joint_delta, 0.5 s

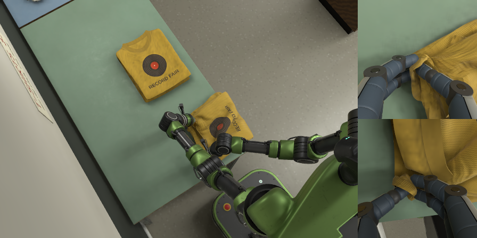R joints -46 8 76 24 -56 129, 396 131 825, 6 -9 -99, -6 -99 9, 0, tips 0 -17 143, 12 -1 144, -12 0 145. L joints 0 30 40 45 -85 47, 613 115 825, 18 -18 -97, -48 -87 8, 0, tips 0 5 144, 12 -7 147, -12 -10 145. Torso joints 756. Base. Camera 162 461 2715, 24 -16 -96, -59 -81 -1

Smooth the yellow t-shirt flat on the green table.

R488519473496512511501t500517493i500487493m500486493 L517506488494494485500t500478488i500521489m500514494 B500500500
